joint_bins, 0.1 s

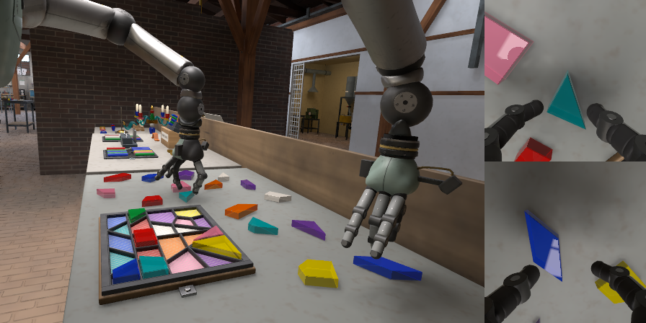R joints 90 26 -115 53 -72 15 -74, 652 -306 75, -4 -1 -100, -97 -23 4, 52, tips 0 -36 145, 23 102 129, 0 34 147, -23 102 129. L joints 96 38 -124 98 -60 0 -96, 515 247 38, -1 2 -100, 44 -90 -2, 44, tips 0 31 145, 23 -103 129, 0 -30 146, -23 -103 129. Torso joints 850. Base. Camera 155 -595 298, 54 82 -19, 84 -54 5

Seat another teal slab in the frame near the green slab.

128 128 128 128 128 128 128 106 128 128 128 128 128 128 128 128 128 128 128 128 126 128 128 127 130 127 127 88 128 128 128 128 128 128 128 128 128 128 128 128 128 128 128 128
